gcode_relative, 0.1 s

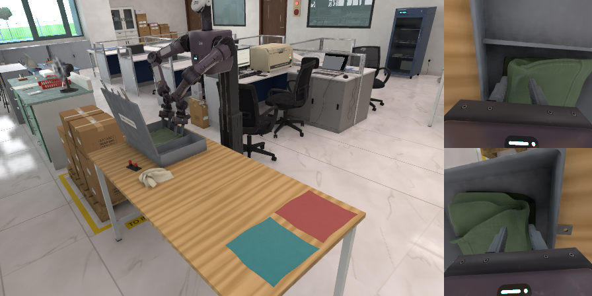R 357 -217 872, 28 1 -96, -96 -2 -28, 43. L 354 -33 871, 27 0 -96, 96 1 27, 42. Base. Camera 1268 1658 1674, -55 -71 -44, -78 63 -5

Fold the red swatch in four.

T1 G91 G1 X0.5 Y-0.4 Z10.0 A-0.1 B1.7 C0.0 S42.5
T2 G91 G1 X0.5 Y0.3 Z9.8 A0.1 B1.4 C0.0 S42.1
